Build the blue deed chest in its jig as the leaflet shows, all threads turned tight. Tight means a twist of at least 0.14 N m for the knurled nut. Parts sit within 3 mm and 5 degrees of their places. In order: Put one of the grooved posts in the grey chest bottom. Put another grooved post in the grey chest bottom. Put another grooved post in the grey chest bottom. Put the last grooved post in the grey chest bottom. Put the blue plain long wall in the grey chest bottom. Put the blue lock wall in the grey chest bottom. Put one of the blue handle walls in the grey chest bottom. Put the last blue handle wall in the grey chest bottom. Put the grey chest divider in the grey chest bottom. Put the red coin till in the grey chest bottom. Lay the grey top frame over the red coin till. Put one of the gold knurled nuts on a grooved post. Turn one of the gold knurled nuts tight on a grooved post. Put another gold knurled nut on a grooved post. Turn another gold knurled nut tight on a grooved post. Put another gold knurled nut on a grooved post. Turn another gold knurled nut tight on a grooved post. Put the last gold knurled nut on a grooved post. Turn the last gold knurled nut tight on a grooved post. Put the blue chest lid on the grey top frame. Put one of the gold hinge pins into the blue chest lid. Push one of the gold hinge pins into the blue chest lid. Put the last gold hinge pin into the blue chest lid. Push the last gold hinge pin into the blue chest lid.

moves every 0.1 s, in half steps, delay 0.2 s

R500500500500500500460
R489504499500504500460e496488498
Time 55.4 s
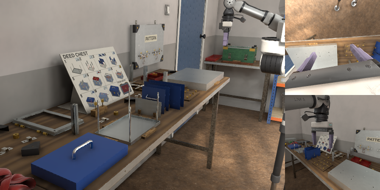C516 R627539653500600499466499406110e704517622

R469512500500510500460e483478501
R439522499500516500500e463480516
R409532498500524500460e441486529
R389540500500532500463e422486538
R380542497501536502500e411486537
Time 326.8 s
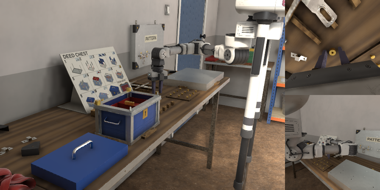C516 R529611634501600499586500551028e595550696

hold
hold
R500490500
R500472500
R500462497500498500500
R500462494
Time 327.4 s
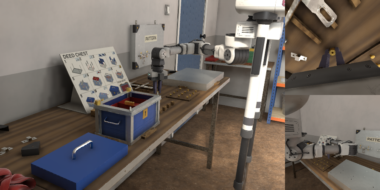C516 R529610634501600499586500551019e595549696

R499466480500490500500
R498466454500480500500
R496464427500470500500e446476470
R495462407500460500500e431476459
R494460397500454500500e423478450
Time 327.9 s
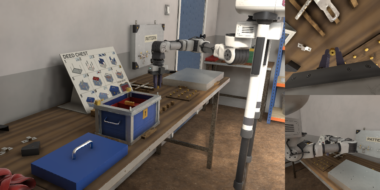C516 R528599627501600500580500560019e588544693

R494460392500452500500e421480441
R493462390500452500500e422478433
R495462389500452500500e424480426
R496462390500452500500e428482422
R494464392500452500500e435482421
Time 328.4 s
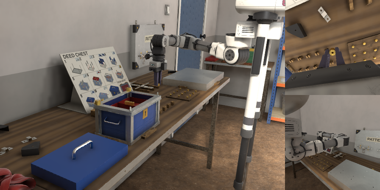C516 R527589599501600501547499588019e567538676

R492464392498452501500e440482414
R493462390498452501500e445482408
R496462390500452500500e451484405
R494464392500452500500e457484400
R493464390498452501500e465484401
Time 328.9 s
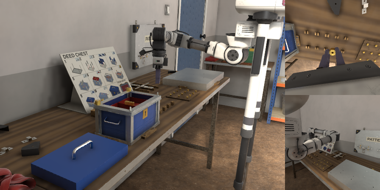C516 R526579569501600501503499600019e551533652

R493464390498452501500e471484396
R494466392500452500500e478486390
R494470392500452500500e485490390
R494478397498456501500e493490399
R496486412498462501500
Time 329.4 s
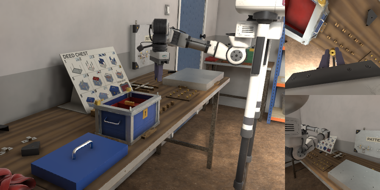C516 R524569539501600501458499591019e544529622

R497498434498472501500
R498512460498482501500
R497514481500490500500
R499508493
hold
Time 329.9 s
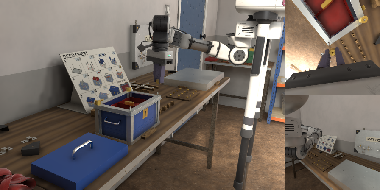C516 R524568521500600500435500576019e543529607

hold
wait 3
R499502498
R497506497
R498510494
R498510494
